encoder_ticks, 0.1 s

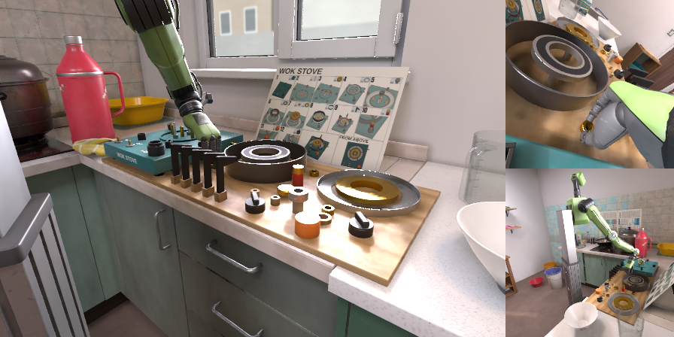R joints 25 19 30 -89 151, 343 -406 827, 0 0 -100, -96 -27 0, 7, tips 15 32 124, 16 64 125, 6 44 72, -10 40 63. Torso joints 935. Base. Camera -420 -234 1097, 87 -34 -35, -37 -93 -2
2327,2262,2392,1033,3766,7,15,32,124,16,64,125,6,44,72,-10,40,63,935,0,0,2048

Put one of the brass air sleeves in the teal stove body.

2311,2264,2435,1004,3759,0,16,45,120,18,51,122,6,44,69,-10,40,60,935,0,0,2048
